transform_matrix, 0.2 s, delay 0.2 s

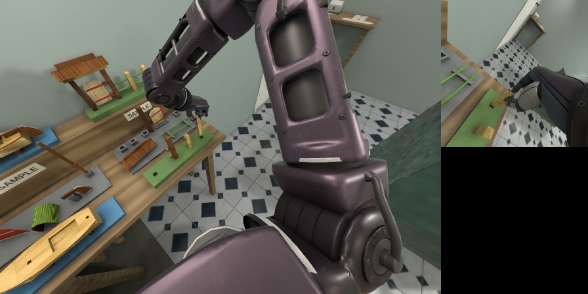R 486 -164 923, 1 -1 -100, 32 -95 1, 3, tips 13 28 105, 13 50 106, 6 38 54, -9 35 49, -18 34 44. Base. Camera 114 -38 1285, 50 -30 -81, -51 -86 0
matrix: 0.948 0.317 0.006 0.486 0.317 -0.948 -0.006 -0.164 0.004 0.008 -1.000 0.923; gripper: 0.003; thumb: 0.013 0.028 0.105; index: 0.013 0.050 0.106; middle: 0.006 0.038 0.054; ring: -0.009 0.035 0.049; little: -0.018 0.034 0.044
base: 0.000 0.000 0.000

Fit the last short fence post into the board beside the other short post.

matrix: 0.957 0.291 -0.001 0.485 0.291 -0.957 -0.001 -0.168 -0.002 0.000 -1.000 0.910; gripper: 0.000; thumb: 0.014 0.036 0.102; index: 0.014 0.041 0.103; ring: -0.009 0.035 0.048
